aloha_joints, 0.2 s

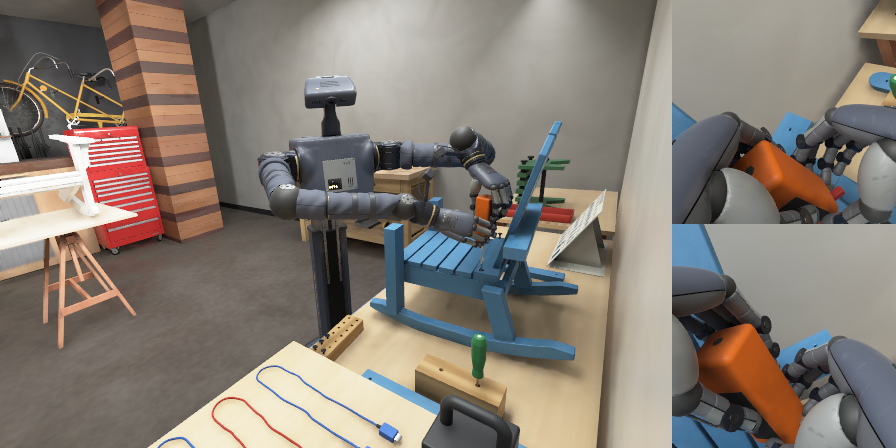R joints 81 8 -94 84 34 -22 125, 559 241 358, -15 88 -44, 99 16 0, 40, tips 9 21 123, 22 76 126, 5 76 126, -13 66 121, -28 69 109. L joints 84 57 -70 113 60 -85 58, 561 250 395, 2 0 -100, -100 -10 -2, 35, tips 24 -21 124, 19 -72 125, 3 -71 125, -12 -64 121, -28 -68 109. Torso joints 721. Base. Camera 1236 -391 664, -91 29 -30, 33 94 -7
[1.463, 0.993, -1.222, 1.965, 1.048, -1.481, 1.015, 0.37, 0.024, -0.021, 0.124, 0.019, -0.072, 0.125, 0.003, -0.071, 0.125, -0.012, -0.064, 0.121, -0.028, -0.068, 0.109, 1.417, 0.134, -1.646, 1.458, 0.593, -0.386, 2.189, 0.42, 0.009, 0.021, 0.123, 0.022, 0.076, 0.126, 0.005, 0.076, 0.126, -0.013, 0.066, 0.121, -0.028, 0.069, 0.109, 0.721, 0.000, 0.000, 0.000]

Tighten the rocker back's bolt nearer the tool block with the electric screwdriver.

[1.464, 0.990, -1.220, 1.965, 1.054, -1.475, 1.006, 0.21, 0.013, -0.049, 0.116, 0.020, -0.056, 0.121, 0.004, -0.062, 0.122, -0.012, -0.062, 0.121, -0.028, -0.067, 0.109, 1.405, 0.128, -1.636, 1.457, 0.579, -0.392, 2.195, 0.50, 0.010, 0.015, 0.123, 0.022, 0.082, 0.126, 0.005, 0.082, 0.126, -0.013, 0.076, 0.121, -0.028, 0.079, 0.109, 0.721, 0.000, 0.000, 0.000]
